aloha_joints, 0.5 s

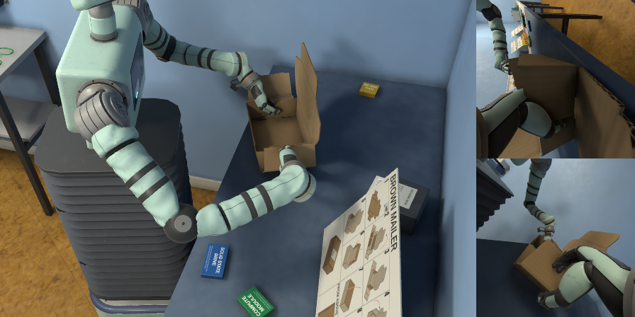R joints 39 41 -25 83 135 -87 -47, 485 -140 100, -2 46 -89, -3 89 46, 48, tips 12 9 104, 18 69 105, 4 69 105. L joints 11 39 -21 114 60 -49 -61, 478 181 35, 76 4 -65, -6 100 0, 0, tips 13 -33 103, 17 -43 105, 3 -41 105. Torso joints 259. Base. Camera 413 -1186 1173, -4 71 -70, 100 1 -4
[0.191, 0.672, -0.369, 1.982, 1.049, -0.851, -1.061, 0.00, 0.013, -0.033, 0.103, 0.017, -0.043, 0.105, 0.003, -0.041, 0.105, 0.673, 0.716, -0.434, 1.441, 2.354, -1.514, -0.828, 0.59, 0.012, 0.009, 0.104, 0.018, 0.069, 0.105, 0.004, 0.069, 0.105, 0.259, 0.000, 0.000, 0.000]

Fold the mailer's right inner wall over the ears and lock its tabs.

[0.184, 0.668, -0.371, 1.973, 1.041, -0.826, -1.085, 0.00, 0.015, -0.058, 0.090, 0.017, -0.029, 0.098, 0.005, -0.026, 0.093, 0.637, 0.511, -0.422, 1.402, 2.326, -1.403, -0.940, 0.60, 0.012, 0.009, 0.104, 0.018, 0.069, 0.105, 0.004, 0.070, 0.105, 0.259, 0.000, 0.000, 0.000]
